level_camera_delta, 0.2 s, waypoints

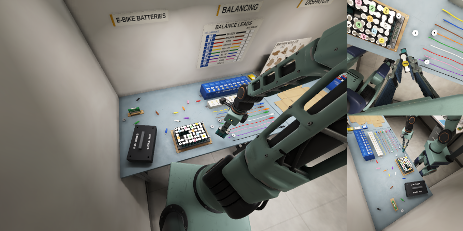R 287 596 313, 1 100 0, 61 -1 79, 19. Base. Camera 752, 0 83 56, 100 0 0

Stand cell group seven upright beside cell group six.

R478478502500517500490
